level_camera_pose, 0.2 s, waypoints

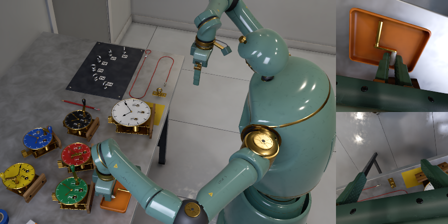R 163 807 1038, 0 100 0, -33 0 -94, 107. L -139 992 619, -4 100 0, -17 -1 -99, 12. Camera 1009, 4 70 71, 100 -5 0
R541702510500600500467500406107 L465748405496600500483499401012

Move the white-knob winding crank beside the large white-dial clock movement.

R541704511501600499444500417090 L466742406496600500482499402000
